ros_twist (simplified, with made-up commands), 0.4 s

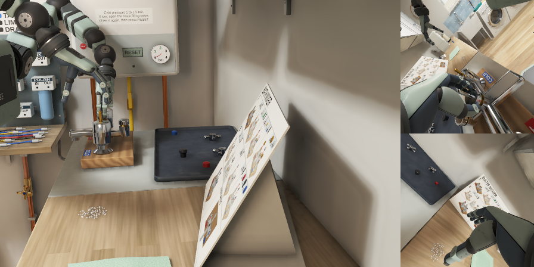R 401 -209 249, 0 0 -100, 100 0 0, 81, tips 13 -10 103, 18 89 104, 3 90 105, -11 90 102. L 347 175 131, -3 -7 -100, -21 98 -6, 31, tips 12 -18 105, 21 -62 105, 5 -62 106, -8 -34 55. Base. Camera 663 -1212 433, -1 97 -26, 100 0 -2

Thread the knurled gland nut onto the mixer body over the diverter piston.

right_twist: {linear: {x: 0.002, y: -0.001, z: -0.001}, angular: {x: 0.00, y: 0.00, z: 0.00}}
right_gripper: {position: 0.081}
right_thumb: {thumb_x: 0.000, thumb_y: 0.000, thumb_z: 0.000}
right_index: {index_x: 0.000, index_y: 0.000, index_z: 0.000}
right_middle: {middle_x: 0.000, middle_y: 0.000, middle_z: 0.000}
right_ring: {ring_x: 0.000, ring_y: 0.000, ring_z: 0.000}
left_twist: {linear: {x: 0.002, y: -0.003, z: -0.001}, angular: {x: -0.05, y: -0.10, z: -1.54}}
left_gripper: {position: 0.014}
left_thumb: {thumb_x: 0.003, thumb_y: -0.032, thumb_z: -0.009}
left_index: {index_x: -0.003, index_y: 0.013, index_z: -0.003}
left_middle: {middle_x: 0.000, middle_y: 0.012, middle_z: -0.006}
left_ring: {ring_x: 0.000, ring_y: 0.000, ring_z: -0.006}
cmd_vel: {linear: {x: 0.000, y: 0.000}, angular: {z: 0.000}}
